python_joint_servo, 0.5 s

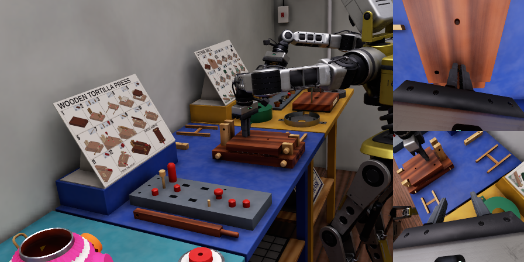R joints 92 17 -81 72 113 -67 -38, 520 62 236, 0 65 -76, 100 0 0, 56. L joints 112 79 -122 115 89 -79 -137, 367 366 90, 0 0 -100, -14 99 0, 7. Torso joints 420. Base. Camera -726 1443 643, 75 -57 -33, -63 -77 -9
right.servo_j([1.607, 0.305, -1.417, 1.258, 1.973, -1.165, -0.669])
right.gripper.move(0.056)
left.servo_j([1.959, 1.377, -2.124, 2.007, 1.560, -1.383, -2.393])
left.gripper.move(0.007)
torso.move(0.420)
base.move(0.000, 0.000, 0.000)

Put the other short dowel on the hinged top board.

right.servo_j([1.607, 0.306, -1.417, 1.260, 1.972, -1.164, -0.668])
left.servo_j([1.981, 1.384, -2.101, 2.012, 1.580, -1.423, -2.395])
left.gripper.move(0.038)
